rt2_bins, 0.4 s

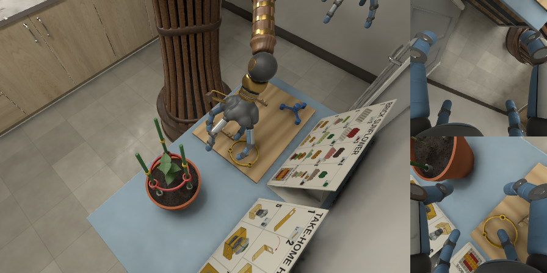R 750 -12 147, 29 -41 -86, -38 78 -50, 133, tips 0 -76 179, 76 0 179, 0 76 179, -76 0 179. L 331 602 294, 0 -1 -100, 37 -93 1, 195, tips 0 110 179, 110 0 179, 0 -110 179, -110 0 179. Base. Camera 1127 -158 859, -50 10 -86, 21 98 0

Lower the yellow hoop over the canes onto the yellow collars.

0 128 152 110 163 144 84 81 128 128 128 128 128 128 128 128 128 128 128 128 128 128 128 128 128 128 0 128 128 128 128 128 128 128 128 128 128 128 128 128 128 128
